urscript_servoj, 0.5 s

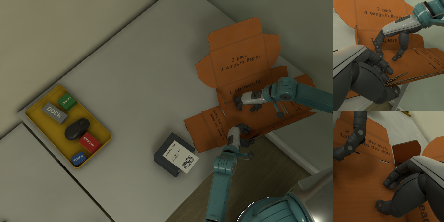R joints 56 11 -56 84 43 -65 -1, 537 34 777, 1 1 -100, 57 82 1, 33, tips 15 24 123, 21 70 125, 5 74 125. L joints 5 34 -21 123 50 -44 42, 420 84 802, -5 -79 -61, -100 7 0, 24, tips 16 -30 123, 21 -72 125, 4 -65 124. Torso joints 236. Base. Camera 74 564 2180, 38 -14 -92, -38 -93 -1
servoj([0.9696, 0.1880, -0.9747, 1.4704, 0.7451, -1.1306, -0.0181]) # right
rq_move(168) # right
set_thumb([0.015, 0.024, 0.123]) # right
set_index([0.021, 0.070, 0.125]) # right
set_middle([0.005, 0.074, 0.125]) # right
servoj([0.0955, 0.5883, -0.3692, 2.1387, 0.8704, -0.7627, 0.7317]) # left
rq_move(190) # left
set_thumb([0.016, -0.030, 0.123]) # left
set_index([0.021, -0.072, 0.125]) # left
set_middle([0.004, -0.065, 0.124]) # left
set_torso([0.236])
set_base([0.000, 0.000, 0.0000])

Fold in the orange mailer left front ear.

servoj([0.9552, 0.1899, -0.9814, 1.4517, 0.7436, -1.1123, -0.0307]) # right
rq_move(153) # right
set_thumb([0.015, 0.020, 0.124]) # right
set_index([0.021, 0.073, 0.125]) # right
set_middle([0.005, 0.074, 0.126]) # right
servoj([0.1191, 0.5847, -0.3738, 2.1197, 0.8817, -0.7686, 0.7278]) # left
rq_move(204) # left
set_thumb([0.016, -0.032, 0.123]) # left
set_index([0.021, -0.071, 0.125]) # left
set_middle([0.004, -0.063, 0.125]) # left
set_base([0.000, 0.000, 0.0001])
